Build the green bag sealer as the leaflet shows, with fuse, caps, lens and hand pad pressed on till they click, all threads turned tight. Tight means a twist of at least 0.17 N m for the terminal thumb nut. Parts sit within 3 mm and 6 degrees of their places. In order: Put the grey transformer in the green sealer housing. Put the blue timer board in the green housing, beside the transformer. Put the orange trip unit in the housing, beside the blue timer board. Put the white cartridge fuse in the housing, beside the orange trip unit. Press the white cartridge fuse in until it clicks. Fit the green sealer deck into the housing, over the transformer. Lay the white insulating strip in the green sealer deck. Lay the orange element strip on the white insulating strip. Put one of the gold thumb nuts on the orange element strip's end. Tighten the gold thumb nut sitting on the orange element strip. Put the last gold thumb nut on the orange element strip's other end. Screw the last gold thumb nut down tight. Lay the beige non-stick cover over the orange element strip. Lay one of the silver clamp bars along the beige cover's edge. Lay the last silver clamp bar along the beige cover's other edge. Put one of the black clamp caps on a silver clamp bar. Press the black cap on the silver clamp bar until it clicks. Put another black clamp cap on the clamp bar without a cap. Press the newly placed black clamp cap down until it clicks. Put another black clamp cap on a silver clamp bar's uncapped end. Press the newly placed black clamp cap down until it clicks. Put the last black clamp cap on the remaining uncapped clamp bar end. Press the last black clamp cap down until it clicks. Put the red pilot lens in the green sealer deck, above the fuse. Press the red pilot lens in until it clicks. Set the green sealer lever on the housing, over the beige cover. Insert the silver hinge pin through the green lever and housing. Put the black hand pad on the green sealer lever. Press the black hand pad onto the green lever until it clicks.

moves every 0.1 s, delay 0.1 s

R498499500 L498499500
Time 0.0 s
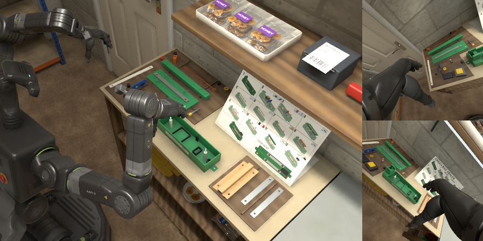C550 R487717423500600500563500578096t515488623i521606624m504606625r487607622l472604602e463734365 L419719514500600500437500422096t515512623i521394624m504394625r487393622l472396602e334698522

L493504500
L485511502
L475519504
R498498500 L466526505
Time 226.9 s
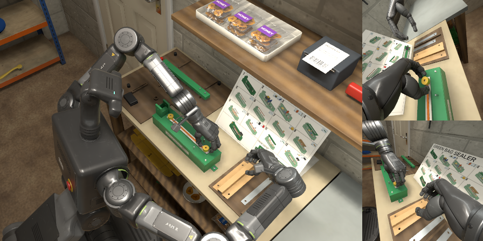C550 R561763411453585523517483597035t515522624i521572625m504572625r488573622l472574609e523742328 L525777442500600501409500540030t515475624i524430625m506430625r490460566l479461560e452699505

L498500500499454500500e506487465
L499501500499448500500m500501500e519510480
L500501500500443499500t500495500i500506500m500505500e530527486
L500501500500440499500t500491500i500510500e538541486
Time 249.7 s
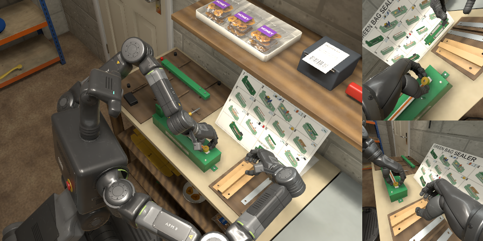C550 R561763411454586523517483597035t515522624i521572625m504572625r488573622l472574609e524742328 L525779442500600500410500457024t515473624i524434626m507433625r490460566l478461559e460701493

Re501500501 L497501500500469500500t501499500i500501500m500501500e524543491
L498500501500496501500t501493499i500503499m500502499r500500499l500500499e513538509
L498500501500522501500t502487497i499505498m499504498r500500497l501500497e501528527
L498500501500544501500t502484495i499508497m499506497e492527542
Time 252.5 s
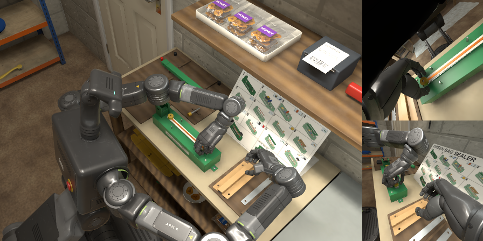C550 R561763411454586523517483597035t515522624i521572625m504572625r488573622l472574609e523742328 L525779442500600500582500558032t515477624i524430625m506430625r490459564l479461559e477737481

L499499500500496499500r500501501
L498499500500486499500r500501501e496497516
L498498501500472500500
L498496502500455500500
L498496501500443500500e475495561
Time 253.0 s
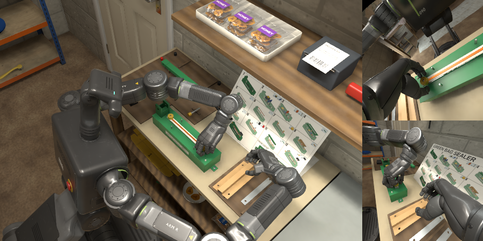C550 R561763411454585523517483597035t515522624i521572625m504572625r488573622l472574609e523741328 L525779442500600501569499572031t515477624i524430625m506430625r490460566l479461560e475737488

L498496501499438499500e470488560
L498496500499438499500e469480549
L498496499499443499500e471473535
L498497499499447499500e474456518
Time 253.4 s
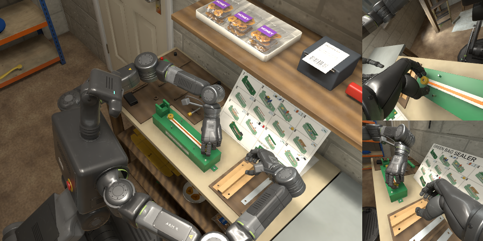C550 R561763411453585523517483597035t515522624i521572625m504572625r488573622l472574609e523742328 L525779442500600502496498600031t515477624i524430625m506430625r490460566l479461560e464732511

L499498499499452499500
L499498500499456499500e482443488
L498499500499459500500
L498499500499460500500e487437456
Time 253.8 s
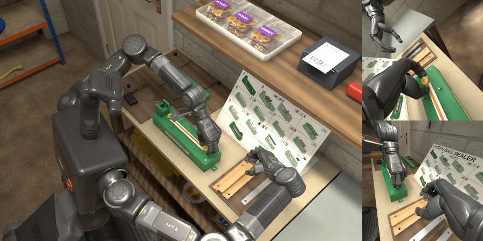C550 R561763411454585523517483597035t515522624i521572625m504572625r488573622l472574609e523742328 L525778442500600501439499579031t515477624i524430625m506430625r490460566l479461560e455713514

L498499499499460500500
L499498500500460500500e491452437
L499499500500458500500e498475454
L499500501500453500500e509497473
